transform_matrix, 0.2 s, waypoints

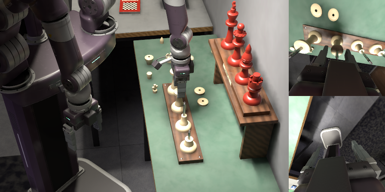R 316 -152 202, 0 0 -100, 0 -100 0, 94. L 352 278 117, 1 0 -100, 73 -68 0, 57. Base. Camera 1049 -726 1163, -49 57 -66, 77 64 -2
right matrix: 1.000 0.000 -0.003 0.316 0.000 -1.000 -0.001 -0.152 -0.003 0.001 -1.000 0.202; gripper: 0.094
left matrix: 0.683 0.730 0.008 0.352 0.730 -0.683 0.001 0.278 0.006 0.005 -1.000 0.117; gripper: 0.057
base: 0.000 0.000 0.000

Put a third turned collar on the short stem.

right matrix: 1.000 0.000 -0.002 0.315 0.000 -1.000 -0.001 -0.152 -0.002 0.001 -1.000 0.202
left matrix: 0.670 0.742 0.007 0.354 0.742 -0.670 0.001 0.285 0.005 0.004 -1.000 0.140
